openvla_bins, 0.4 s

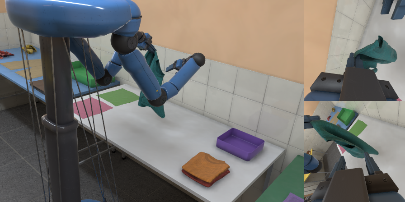R 122 -173 1754, -56 21 80, 80 36 47, 61. L 9 -309 1819, 56 45 70, -40 88 -24, 6. Base. Camera 953, 5 -91 -40

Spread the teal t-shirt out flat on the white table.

134 170 127 169 127 115 173 128 128 128 128 128 128 13 128 128 128
